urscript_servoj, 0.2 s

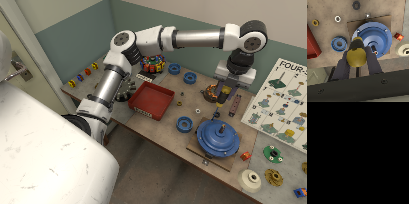R joints -17 108 77 90 71 103 -81, 685 -262 1033, -1 1 -100, 6 -100 -1, 30. Torso joints 573. Base. Camera 199 -266 1499, 54 34 -77, 53 -85 -1
servoj([-0.3021, 1.8809, 1.3477, 1.5757, 1.2436, 1.7932, -1.4072])
rq_move(186)
set_torso([0.573])
set_base([0.000, 0.000, 0.0000])

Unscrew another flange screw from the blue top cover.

servoj([-0.2969, 1.8597, 1.3293, 1.5722, 1.2629, 1.8148, -0.8872])
rq_move(208)
set_base([0.000, 0.000, 0.0001])
